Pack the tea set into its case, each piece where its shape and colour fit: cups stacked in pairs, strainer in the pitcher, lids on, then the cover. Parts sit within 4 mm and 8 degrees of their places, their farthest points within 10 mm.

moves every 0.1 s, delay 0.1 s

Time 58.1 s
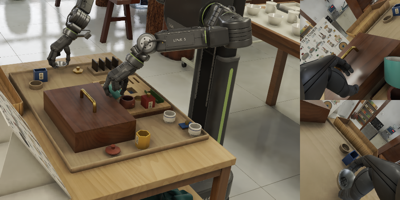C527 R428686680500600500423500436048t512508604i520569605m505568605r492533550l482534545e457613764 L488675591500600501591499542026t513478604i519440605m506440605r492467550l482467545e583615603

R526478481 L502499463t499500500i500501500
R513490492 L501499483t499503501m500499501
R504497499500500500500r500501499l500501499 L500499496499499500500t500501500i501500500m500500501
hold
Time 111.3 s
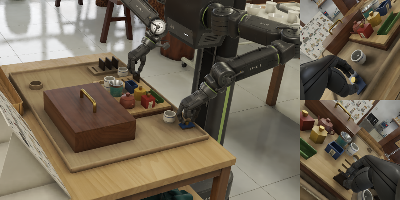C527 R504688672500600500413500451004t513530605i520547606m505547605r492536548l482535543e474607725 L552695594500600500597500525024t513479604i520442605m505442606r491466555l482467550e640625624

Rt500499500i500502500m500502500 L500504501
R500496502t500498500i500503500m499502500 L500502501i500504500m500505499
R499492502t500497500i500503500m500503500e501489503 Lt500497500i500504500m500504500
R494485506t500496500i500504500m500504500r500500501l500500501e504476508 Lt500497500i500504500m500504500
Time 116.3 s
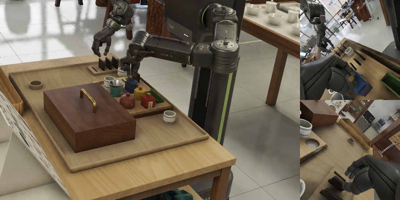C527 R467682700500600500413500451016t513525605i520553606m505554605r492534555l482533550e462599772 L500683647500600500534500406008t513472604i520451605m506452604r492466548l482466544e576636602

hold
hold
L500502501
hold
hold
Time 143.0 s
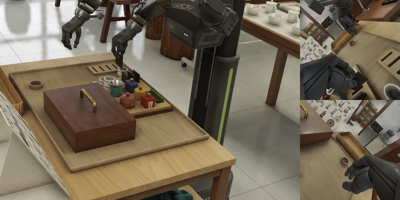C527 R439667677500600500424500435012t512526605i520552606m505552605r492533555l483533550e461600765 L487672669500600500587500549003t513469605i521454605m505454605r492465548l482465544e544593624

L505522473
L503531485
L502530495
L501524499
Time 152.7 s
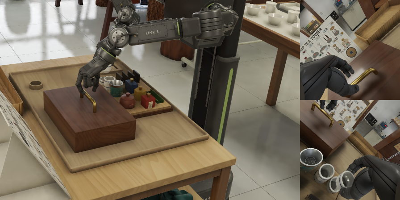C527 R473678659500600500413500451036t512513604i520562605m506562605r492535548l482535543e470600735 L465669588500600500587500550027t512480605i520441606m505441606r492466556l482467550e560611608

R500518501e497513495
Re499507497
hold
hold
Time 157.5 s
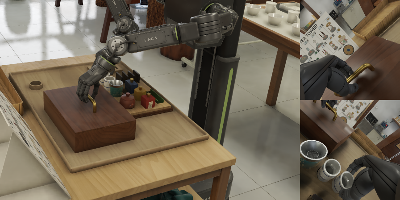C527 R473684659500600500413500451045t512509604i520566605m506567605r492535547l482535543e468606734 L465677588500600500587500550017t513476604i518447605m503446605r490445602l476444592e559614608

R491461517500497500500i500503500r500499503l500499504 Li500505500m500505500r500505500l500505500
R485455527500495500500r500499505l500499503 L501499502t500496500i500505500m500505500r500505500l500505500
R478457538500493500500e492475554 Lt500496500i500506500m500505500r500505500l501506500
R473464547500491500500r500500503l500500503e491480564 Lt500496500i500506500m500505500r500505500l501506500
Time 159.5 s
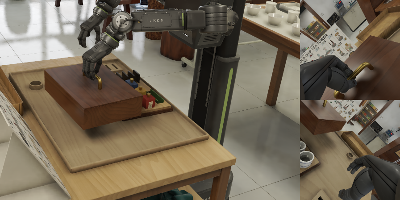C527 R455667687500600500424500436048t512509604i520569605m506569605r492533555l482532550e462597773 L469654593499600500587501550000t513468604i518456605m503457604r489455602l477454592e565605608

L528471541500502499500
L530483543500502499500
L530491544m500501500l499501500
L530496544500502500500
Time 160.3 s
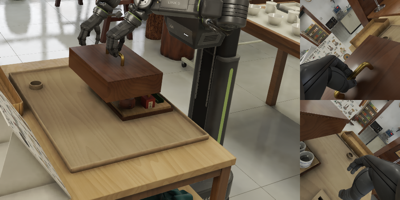C527 R455667687500600500424500436048t512509604i520569605m506569605r492533555l482532550e462597773 L486646620500600500589500546000t513468604i518456605m503457604r489455602l476455592e580599608

L530499544500502500500e511495501
L529499543500502500500e508496501
L526499539501502500500e506495502
L523499534
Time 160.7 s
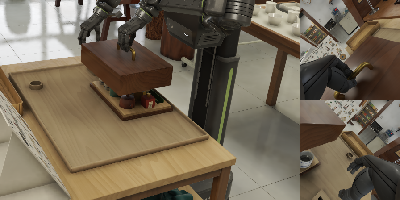C527 R455667687500600500424500436048t512509604i520569605m506569605r492533555l482532550e462597773 L495646634499600499590501544000t513468603i518456605m503457604r489456602l477455591e583597608

L518499526501501499500
L513500519
L508502512500501499500t499490496m501500500r500501499
L504504507
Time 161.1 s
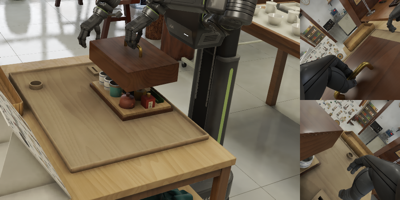C527 R455667687500600500423500436048t512509604i520569605m506569605r492533555l482532550e462597773 L499647641500600500590500543000t513468603i518456605m503457604r489456602l477455591e584596609

L502505503
Lm500501499
hold
hold
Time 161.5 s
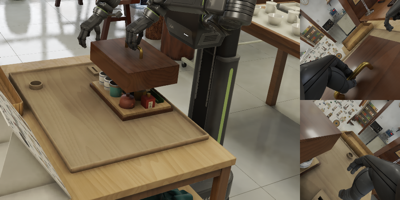C527 R455667687500600500424500436048t512509604i520569605m506569605r492533555l482532550e462597773 L500649641500600500590500543000t513468603i518456605m504457604r489456601l476455591e583597609

hold
L500499500500502500500
L499502499500503500500
L499511499
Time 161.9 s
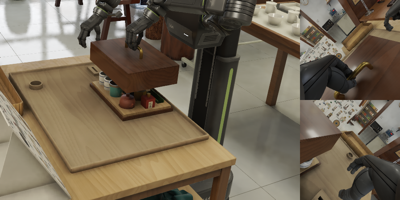C527 R455667687500600500423500436048t512509604i520569605m506569605r492533555l482532550e462597773 L499649641500600500591500542000t513468603i518456605m504457604r489456601l476455591e584597608

L500520500
L500525501
L501526502
L501525502e493508497
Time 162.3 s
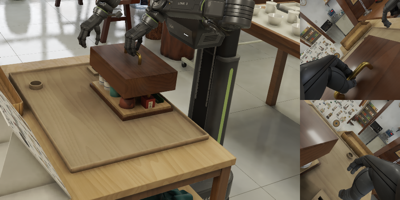C527 R455667687500600500423500436048t512509604i520569605m506569605r492533555l482532550e462597773 L499656641500600500591500541000t513468603i518456605m504457604r489456601l476455591e582600607

L501524501e493507498
L501524501e493507498
L501523501e493508498
L501519501e494508498
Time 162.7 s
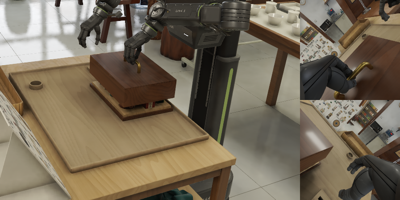C527 R455667687500600500423500436048t512509604i520569605m506569605r492533555l482532550e462597773 L499665641500600500591500541000t513468603i518456605m504457604r489456601l476455591e580603606

L501513501e496506498
L501507501e497504499
Le499501499
hold
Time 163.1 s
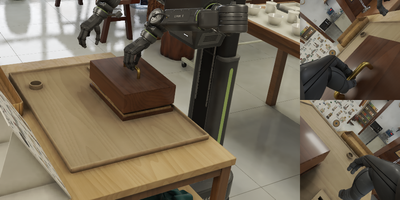C527 R455667687500600500423500436048t512509604i520569605m506569605r492533555l482532550e462597773 L499669641500600500591500541000t513468603i518456605m504457604r489456601l476455591e579604606

hold
hold
L501500501
L502502501
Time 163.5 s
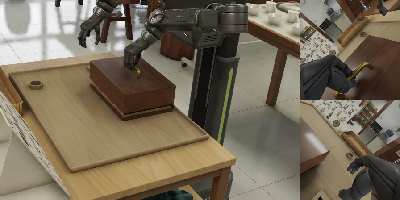C527 R455667687500600500423500436048t512509604i520569605m506569605r492533555l482532550e462597773 L499669641500600500591500541000t513468603i518456605m504457604r489456601l476455591e579604606

L502503501
L502503501
hold
L501500501
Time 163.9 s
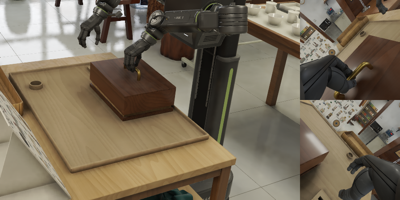C527 R455667687500600500423500436048t512509604i520569605m506569605r492533555l482532550e462597773 L499670641500600500591500541000t513468603i518456605m504457604r489456601l476455591e579605605

L501501501t499491497m500501499
L501503501
L501507501
L501510501
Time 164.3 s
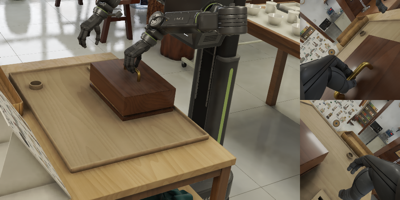C527 R455667687500600500423500436048t512509604i520569605m506569605r492533555l482532550e462597773 L500672641500600500591500541000t513469603i518456605m504457604r489456601l476455591e579606605

L501508502
hold
hold
L501499501
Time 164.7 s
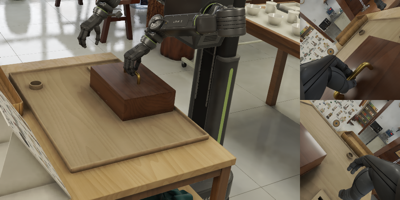C527 R455667687500600500423500436048t512509604i520569605m506569605r492533555l482532550e462597773 L500674641500600500591500541000t512469603i518457605m504458603r489456601l477455591e578607605

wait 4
L501499500
hold
hold
L501500500t499493498i500505498r501500500
Lt500498499i500502499r500500501
Lt500501500i500499500m500499500r500499500l500499500
L501499500t500501500i500498500m500498500r499498500l500498500
Lt500502500i500498500m500497500r500497500l499498500
Lt500502500i500497500m500497500r500497500l500497500
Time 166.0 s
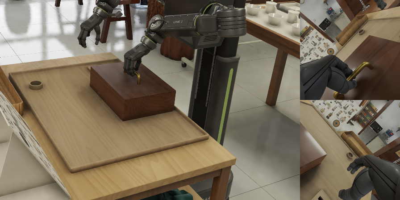C527 R455667687500600500423500436048t512509604i520569605m506569605r492533555l482532550e462597773 L500674641500600500591500541002t513471604i518455605m504456603r489454601l477454591e578607605

L500499501t500506500i500493500m500492501r500493500l500494500
L500499501t500512500i500486500m500486501r500491500l499487501
L501495499t500514501i500484501m500484502r500488501l499486501
L503489496t500509501i500488500r500489501
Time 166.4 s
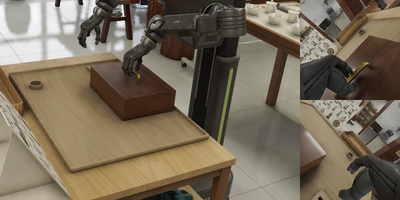C527 R455667687500600500423500436048t512509604i520569605m506569605r492533555l482532550e462597773 L500674641500600500591500541026t512481604i518442605m504443605r489444602l476442592e578607605

L506479491r500492500l501492499
L509469486m500498500
L513461480m500499500r500498500
L515456476
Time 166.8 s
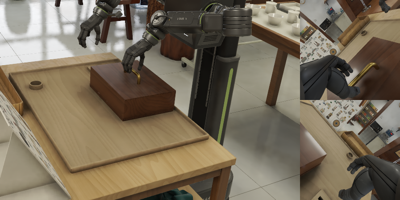C527 R455667687500600500424500436048t512509604i520569605m506569605r492533555l482532550e462597773 L502666637500600500591500541036t512485605i518436605m504437605r489437602l477434591e586606605

L515456476
L513458479
L510466484
L506475489
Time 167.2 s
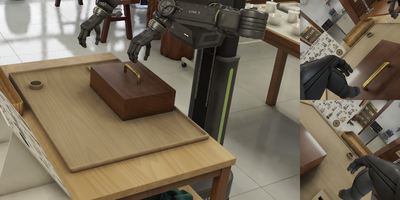C527 R455667687500600500424500436048t512509604i520569605m506569605r492533555l482532550e462597773 L506652629500600500591500541036t512485605i518436605m504437605r489436602l477434591e596607605

L504486495
hold
hold
hold
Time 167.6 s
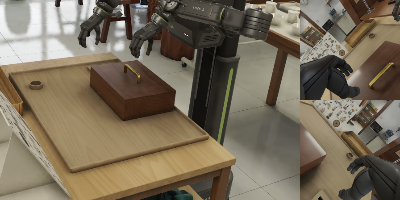C527 R455667687500600500423500436048t512509604i520569605m506569605r492533555l482532550e462597773 L507649628500600500591500541036t512485605i518436605m504437605r489436602l477434591e598607606

hold
hold
hold
hold
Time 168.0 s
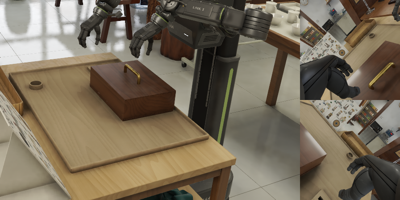C527 R455667687500600500424500436048t512509604i520569605m506569605r492533555l482532550e462597773 L507649628500600500591500541036t512485605i518436605m504437605r489436602l477434591e598607606

hold
hold
hold
hold
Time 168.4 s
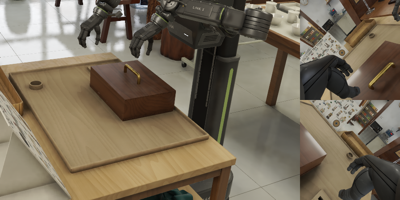C527 R455667687500600500423500436048t512509604i520569605m506569605r492533555l482532550e462597773 L507649628500600500591500541036t512485605i518436605m504437605r489436602l477434591e598607606

done
